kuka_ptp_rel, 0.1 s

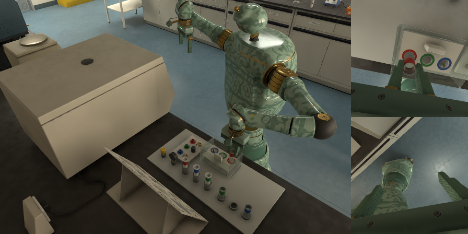R joints 128 58 -79 122 -111 144 -165, 329 -248 361, 0 0 -100, 0 -100 0, 110. L joints 112 80 -110 130 119 -101 106, 354 345 118, 0 0 -100, 43 -91 0, 23. Torso joints 320. Base. Camera 850 1004 990, -26 -72 -64, -93 36 -3

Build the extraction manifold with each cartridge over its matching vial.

L: PTP_REL {A1 -1.44, A2 -0.25, A3 -0.39, A4 -0.36, A5 -2.02, A6 1.71, A7 -0.68}
L: GRIP(19.1)
